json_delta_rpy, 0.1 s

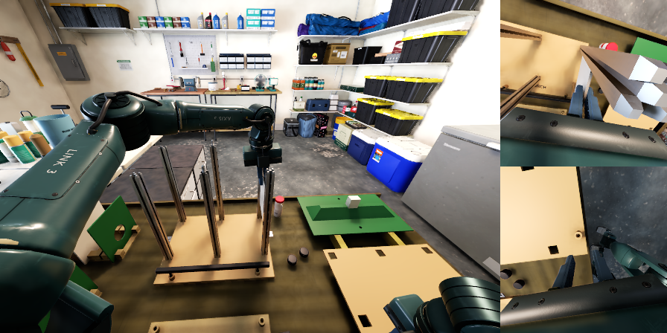R 284 -206 109, 1 0 -100, -89 -46 -1, 34. L 552 136 252, 3 -8 -100, 39 -92 9, 6. Base. Head 19 31. Camera 114 30 571, 81 28 -51, 33 -94 0

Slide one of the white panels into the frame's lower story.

{"left": {"position": {"x": -0.3, "y": 0.7, "z": -20.8}, "rotation": {"roll": 0.0, "pitch": 0.3, "yaw": 0.0}, "grip": 0.19}}
